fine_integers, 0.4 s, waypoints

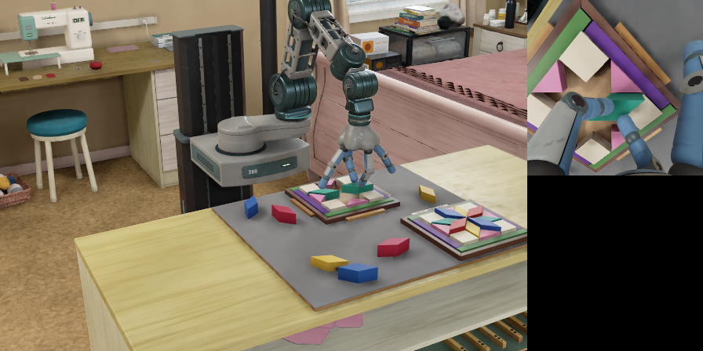R 431 179 69, 0 0 -100, 100 0 0, 14, tips 0 -16 157, 111 0 148, 0 17 158, -111 0 148. Base. Camera 1927 -815 825, -83 40 -38, 44 90 -3
43120,17864,6911,22216,22164,-48,1390,0,-1571,15743,11077,0,14848,0,1719,15784,-11116,0,14842,0,0,0

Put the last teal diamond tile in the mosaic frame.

43118,17896,5493,22212,22159,-34,0,0,-1170,15569,11087,0,14840,0,1117,15494,-11050,0,14872,13,0,3
